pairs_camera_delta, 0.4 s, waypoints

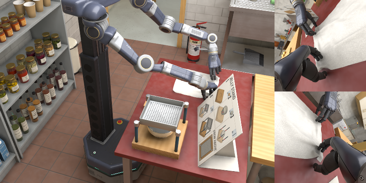R 431 31 1814, 25 79 55, 66 -56 50, 46, tips 15 16 123, 24 77 125, 7 77 125, -10 41 65, -22 40 59. L 498 -104 1977, 25 79 55, 15 -60 79, 44, tips 14 -18 124, 24 -77 125, 6 -76 125, -10 -41 66, -21 -39 60. Base. Camera 1205, 0 -77 -64

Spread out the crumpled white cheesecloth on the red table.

R: position x=-2 y=+1 z=-8 rotation rx=+0.3 ry=-0.5 rz=+0.5 grip=+7 thumb thumb_x=+1 thumb_y=-6 thumb_z=+1 index index_x=+0 index_y=+0 index_z=+0 middle middle_x=+0 middle_y=+0 middle_z=+0 ring ring_x=+0 ring_y=+0 ring_z=+0 little little_x=+0 little_y=+0 little_z=+0 | L: position x=+3 y=-8 z=+0 rotation rx=+0.0 ry=-0.2 rz=+0.2 grip=+5 thumb thumb_x=+1 thumb_y=+5 thumb_z=+1 index index_x=+0 index_y=+0 index_z=+0 middle middle_x=+0 middle_y=+0 middle_z=+0 ring ring_x=+0 ring_y=+0 ring_z=+0 little little_x=+0 little_y=+0 little_z=-1 | base forward=+0 left=+0 turn_left=+0.0
